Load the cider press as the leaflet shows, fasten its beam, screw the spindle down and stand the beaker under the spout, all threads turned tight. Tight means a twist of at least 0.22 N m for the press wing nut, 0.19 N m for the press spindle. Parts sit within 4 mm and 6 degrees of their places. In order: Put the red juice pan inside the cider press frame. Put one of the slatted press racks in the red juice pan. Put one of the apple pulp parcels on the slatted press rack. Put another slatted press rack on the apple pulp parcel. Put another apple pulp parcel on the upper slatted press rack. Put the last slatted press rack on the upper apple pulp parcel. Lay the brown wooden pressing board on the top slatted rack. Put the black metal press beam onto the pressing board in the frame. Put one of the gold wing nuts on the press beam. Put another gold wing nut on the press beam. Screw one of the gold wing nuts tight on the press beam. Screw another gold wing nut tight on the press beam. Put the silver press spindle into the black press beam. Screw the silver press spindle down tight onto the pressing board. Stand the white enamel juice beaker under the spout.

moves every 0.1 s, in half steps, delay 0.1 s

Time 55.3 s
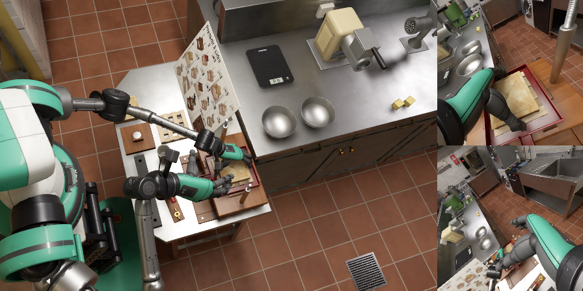C565 R513722332533556576584518449096t515488623i521606624m504606625r487607622l472604602e479732234 L541826368507596474404499471096t516520618i521386619m504386621r487385617l472389598e435778407

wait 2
L498488501
L497476499
L500468500
L500466500
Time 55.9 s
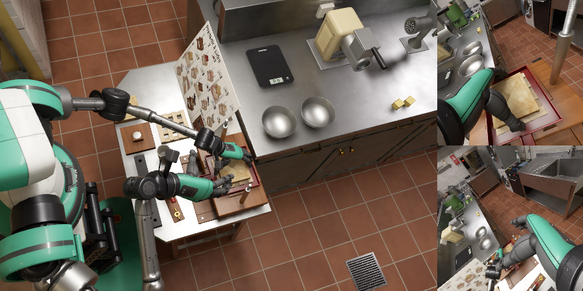C565 R513722332533556576584518449096t515488623i521606624m504606625r487607622l472604602e479732234 L541823368507596474404499471096t515520618i521386619m504386621r487385617l472390598e435778408

L499460503
L499452506t500503499i500497498m500497498r500497498l500496497
L499436513499500496500t503509495i500491493m500491493r500492494l499492493
L495422522499500491500t502509495l499492493
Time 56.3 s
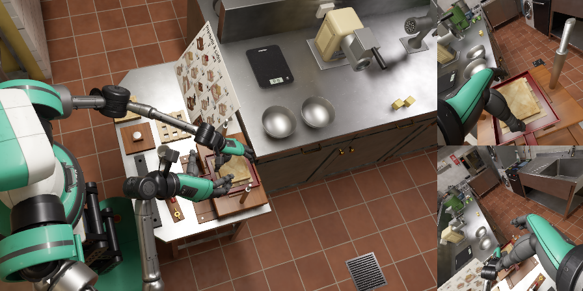C565 R513722332533556576584518449096t515488623i521606624m504606625r487607622l472604602e479732234 L541815369508596474404500471096t515522618i521385619m504384620r487384616l472388597e436776409

L487414539500500486500t500506496i500494496r500494496l499494494e481484548
L480416554500500481500t498502498e467486560
L469430570499500477500t498501499
L457448581498498475500
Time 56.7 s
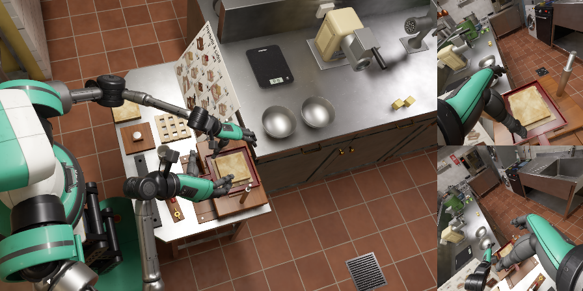C565 R513722332533556576584518449096t515488623i521606624m504606625r487607622l472604602e479732234 L539798378519595474405511471096t516529613i521377613m504377614r487376611l472382591e432773418

L447472587500498478500
L438492588501498483500
L432512582503498491500
L428526576505498497500
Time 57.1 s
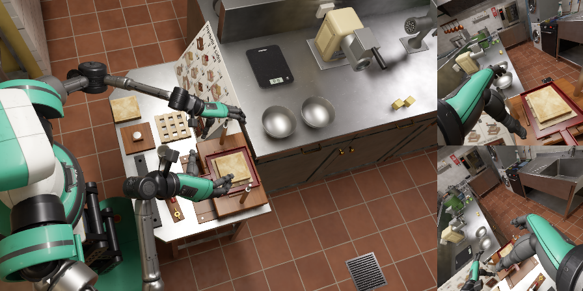C565 R513722332533556576584518450096t515488623i521606624m504606625r487607622l472604602e479732234 L528793395533591475408525469096t515530613i521377613m504377614r487376611l472382592e415774431

L428538569508498505500e417476545
L427548564509498511500
L428556554510498515500
L427562550511498517500
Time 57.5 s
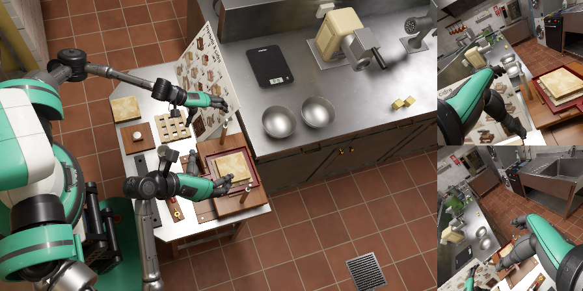C565 R513722332533556576584518449096t515488623i521606624m504606625r487607622l472604602e479732234 L513801409530593481408523469096t515530613i521377613m504377614r487376611l472382592e398770440

L430568543512498518500
L431572540511500521500
L435578535513500523500
L437580531513500523500
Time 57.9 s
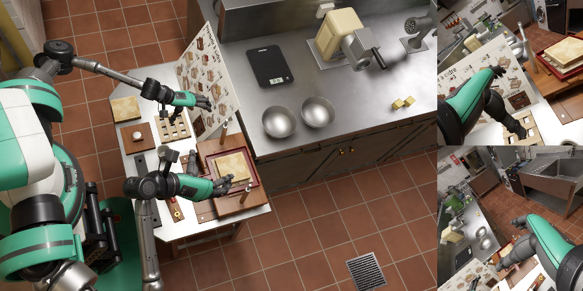C565 R513722332533556576584518449096t515488623i521606624m504606625r487607622l472604602e479732234 L498815418518598488406514470096t515530613i521377613m504377614r487376611l472382592e387766444

L441584527511498521500
L446584523512498518500
L454580518510500515500
L465572513508500512500
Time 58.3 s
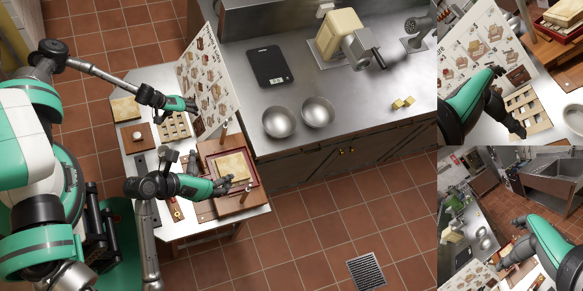C565 R513722332533556576584518449096t515488623i521606624m504606625r487607622l472604602e479732234 L486832424504600496405503470096t515530613i521377613m504377614r487376611l472382592e382765445

L477560508505500508500
L486544504
L494524502501500502500
L498510501
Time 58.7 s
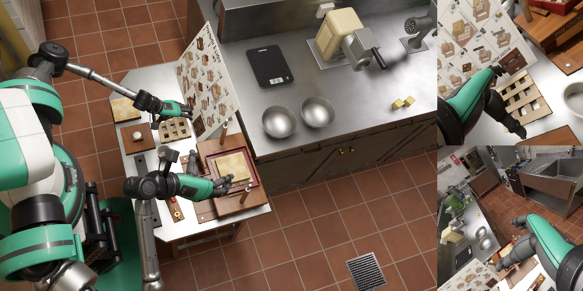C565 R513722332533556576584518449096t515488623i521606624m504606625r487607622l472604602e479732234 L481844425499600499405499470096t515530613i521377613m504377614r487376611l472382592e381768443

L500502500
hold
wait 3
L501510502
L501522502
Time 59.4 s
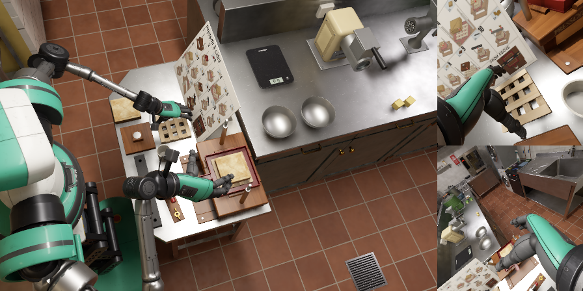C565 R513722332533556576584518449096t515488623i521606624m504606625r487607622l472604602e479732234 L481844425499600499405499470096t515530613i521377613m504377614r487376611l472382592e381769443

L500532500e508510495
L500532500
L501524502
L500518500
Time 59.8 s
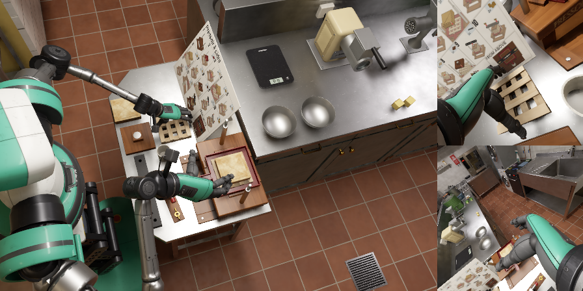C565 R513722332533556576584518449096t515488623i521606624m504606625r487607622l472604602e479732234 L482850426499600499405499470096t515530613i521377613m504377614r487376611l472382592e382771442

L500508500
hold
L500500500
Lt500497502i500504503m500502502r500504502l500504503
Lt500495503i500506504m500504504r500506504l500506505
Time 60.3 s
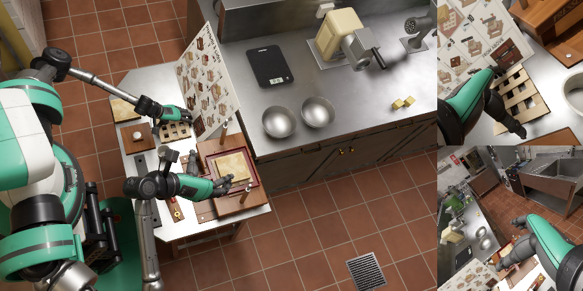C565 R513722332533556576584518449096t515488623i521606624m504606625r487607622l472604602e479732234 L482852426499600499405499470096t515530613i521377613m504377614r487376611l472382592e382772441

Li500506505m500505504
Lt500496502i500506504m500505504r500504503
Lt500502499i500502501r500505503
Lt500498500i500504501m500501499r500505504l499499499
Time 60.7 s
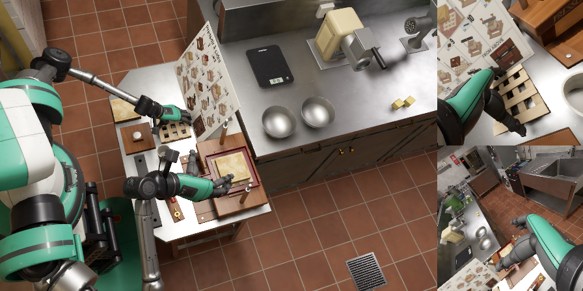C565 R513722332533556576584518449096t515488623i521606624m504606625r487607622l472604602e479732234 L482852425499600499405499470096t515526615i521381617m504381618r487382615l473391599e382772441

L500500500501500502500t500493503i500505501m500501499r501500500
Lt500489505i500506502m500502499r501500500
L500500500m500502501r500503501
Lt499494502i500508503m500504501r500503501
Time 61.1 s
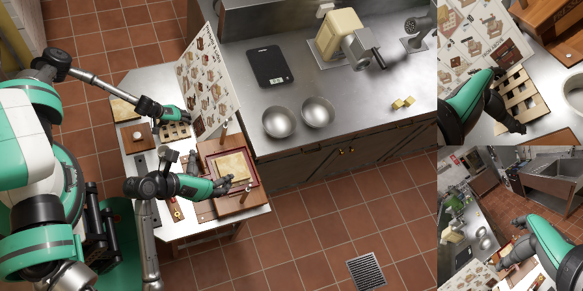C565 R513722332533556576584518449096t515488623i521606624m504606625r487607622l472604602e479732234 L482852426499600500405499470096t516524616i521382617m504382618r488382615l473393600e382772441

L500500500i500508504
L500496500t498496501i500509504r500504501
L500492500
L500486500
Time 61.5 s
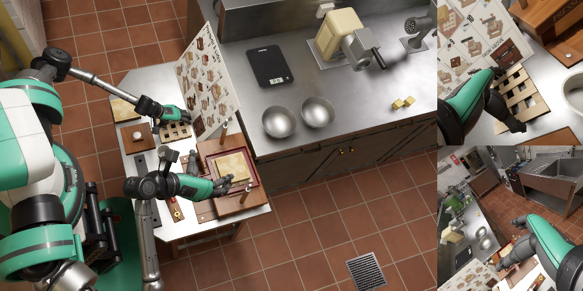C565 R513722332533556576584518449096t515488623i521606624m504606625r487607622l472604602e479732234 L481852426499600500405499470096t517522617i521381616m504381617r487382615l473393600e382772441

L500480500t496497501m501505502r500503501
L500476500
L500476500
hold
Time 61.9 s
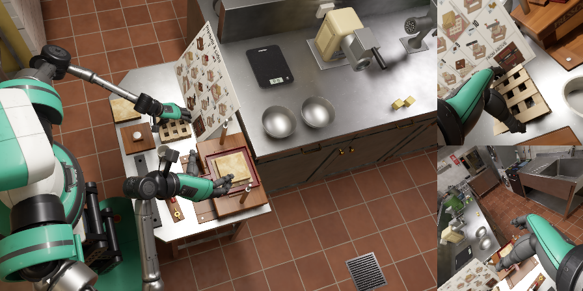C565 R513722332533556576584518449096t515488623i521606624m504606625r487607622l472604602e479732234 L481848426499600500405499470096t515523617i521382617m504382618r487382615l473393600e382770442

hold
hold
hold
L502482496
L508464490t498498500r501502501
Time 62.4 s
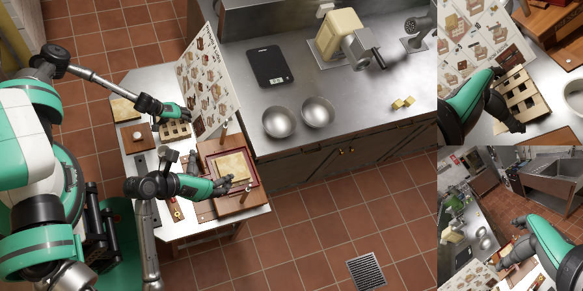C565 R513722332533556576584518449096t515488623i521606624m504606625r487607622l472604602e479732234 L482847426499600500405499470096t515523617i521382617m504382618r487382615l472393600e382770442

L518446476
L527438461
L537434443
L542438429498500501500
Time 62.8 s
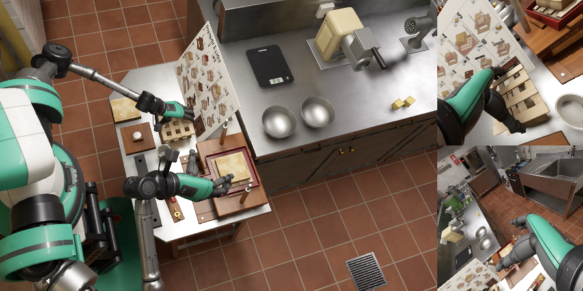C565 R513722332533556576584518449096t515488623i521606624m504606625r487607622l472604602e479732234 L485838421499600500405499470096t515523617i521382617m505382618r488381615l472393600e384769443

L545444418m500506502r500503501
L543448412
L543454408e567530468
L543456408499500498500e574526464
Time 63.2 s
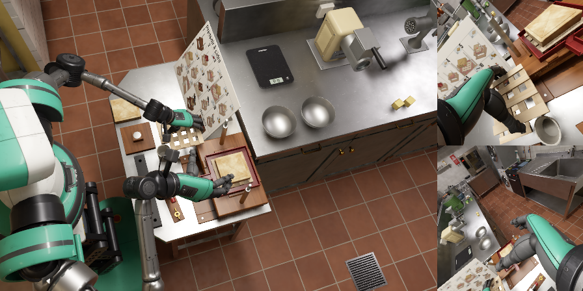C565 R513722332533556576584518449096t515488623i521606624m504606625r487607622l472604602e479732234 L494825403498600499405498470096t515523617i521382617m504382618r488382615l472392600e394775438

L545458408497500499500e577522457
L549458411
L560462416
L567470420
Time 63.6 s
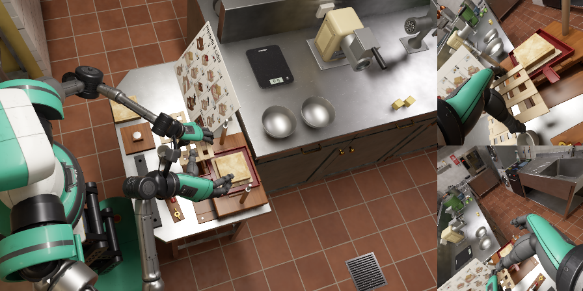C565 R513722332534556576584518449096t515488623i521606624m504606625r487607622l472604602e479732234 L504816385499600498405498470096t515523617i521382617m504382618r488382615l472392600e410780430

L580478432497502499500
L586488442
L593500459
L592510473
